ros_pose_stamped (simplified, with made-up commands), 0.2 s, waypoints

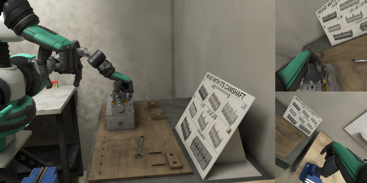R 348 -346 1215, 0 0 -100, 100 1 0, 30, tips 15 16 125, 15 78 126, 6 44 74, -10 40 66, -22 39 59. L 491 178 1011, 4 0 -100, -93 -36 -4, 7, tips 15 -31 124, 16 -62 125, 7 -45 66, -10 -42 59, -22 -40 54. Base. Camera 492 -945 1341, 5 97 -26, 100 -6 -5
right_pose: {position: {x: 0.3476, y: -0.3464, z: 1.2152}, orientation: {x: 0.704, y: 0.710, z: -0.001, w: 0.001}}
right_gripper: {position: 0.0302}
right_thumb: {thumb_x: 0.0147, thumb_y: 0.0155, thumb_z: 0.1246}
right_index: {index_x: 0.0150, index_y: 0.0778, index_z: 0.1257}
right_middle: {middle_x: 0.0062, middle_y: 0.0437, middle_z: 0.0739}
right_ring: {ring_x: -0.0098, ring_y: 0.0402, ring_z: 0.0658}
right_little: {little_x: -0.0215, little_y: 0.0392, little_z: 0.0595}
left_pose: {position: {x: 0.4906, y: 0.1776, z: 1.0109}, orientation: {x: -0.824, y: 0.566, z: -0.017, w: 0.012}}
left_gripper: {position: 0.0072}
left_thumb: {thumb_x: 0.0154, thumb_y: -0.0314, thumb_z: 0.1242}
left_index: {index_x: 0.0157, index_y: -0.0623, index_z: 0.1248}
left_middle: {middle_x: 0.0065, middle_y: -0.0449, middle_z: 0.0656}
left_ring: {ring_x: -0.0100, ring_y: -0.0418, ring_z: 0.0592}
left_little: {little_x: -0.0218, little_y: -0.0397, little_z: 0.0541}
base: {forward: 0.0000, left: 0.0000, turn_left: 0.000}

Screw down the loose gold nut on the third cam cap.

right_pose: {position: {x: 0.3477, y: -0.3466, z: 1.2153}, orientation: {x: 0.704, y: 0.710, z: -0.001, w: 0.001}}
right_gripper: {position: 0.0304}
right_thumb: {thumb_x: 0.0147, thumb_y: 0.0156, thumb_z: 0.1246}
right_middle: {middle_x: 0.0061, middle_y: 0.0440, middle_z: 0.0741}
right_ring: {ring_x: -0.0098, ring_y: 0.0402, ring_z: 0.0660}
right_little: {little_x: -0.0214, little_y: 0.0393, little_z: 0.0595}
left_pose: {position: {x: 0.4912, y: 0.1775, z: 1.0116}, orientation: {x: -0.949, y: 0.313, z: -0.005, w: 0.022}}
left_gripper: {position: 0.0070}
left_thumb: {thumb_x: 0.0155, thumb_y: -0.0312, thumb_z: 0.1243}
left_index: {index_x: 0.0156, index_y: -0.0620, index_z: 0.1248}
left_middle: {middle_x: 0.0065, middle_y: -0.0439, middle_z: 0.0715}
left_ring: {ring_x: -0.0100, ring_y: -0.0411, ring_z: 0.0633}
left_little: {little_x: -0.0208, little_y: -0.0388, little_z: 0.0581}
